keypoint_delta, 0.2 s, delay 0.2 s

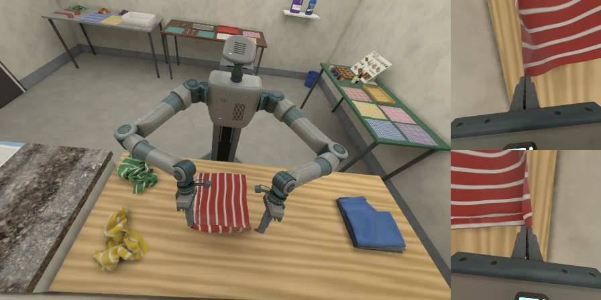R -70 779 211, 11 87 -48, -14 -47 -87, 3. L 245 782 191, -17 87 -46, 6 48 87, 2. Base. Camera 1752, 8 77 63, 99 -11 0

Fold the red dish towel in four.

R484539448503511528501512517 L486538448501507520501515526 B500500500
